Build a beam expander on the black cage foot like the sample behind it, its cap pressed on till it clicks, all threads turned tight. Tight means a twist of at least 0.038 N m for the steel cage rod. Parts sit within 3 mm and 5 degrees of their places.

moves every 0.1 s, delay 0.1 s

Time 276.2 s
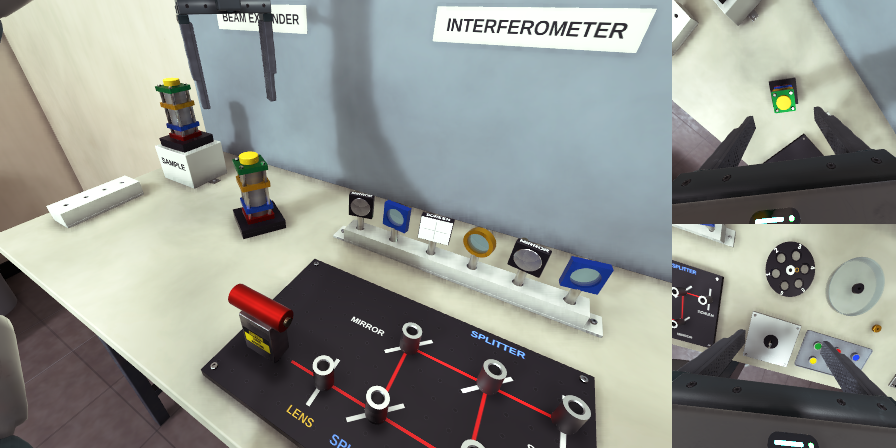C535 R616537263500600500591500460128e625476178 L461533395500600500590500543100e405495338 E523535

done
